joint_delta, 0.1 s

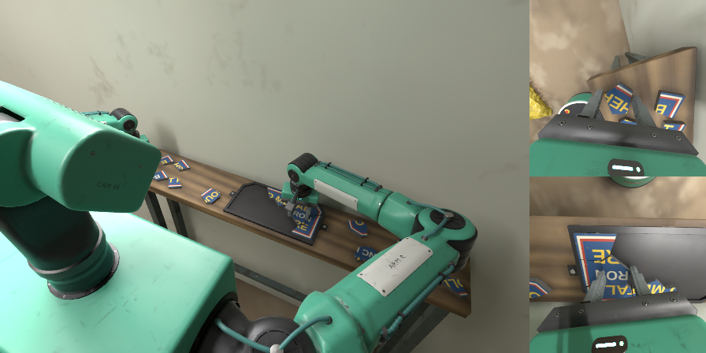R joints 85 32 -98 98 80 -77 57, 597 -112 31, 7 1 -100, -19 98 0, 46. L joints 92 72 -109 91 90 -72 -99, 559 528 23, 0 0 -100, 88 -47 0, 55. Torso joints 636. Base. Camera -25 -283 780, 67 32 -68, 43 -90 0

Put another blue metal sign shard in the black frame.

R499503501500500502498494 L498499500498501502499500 B500500500
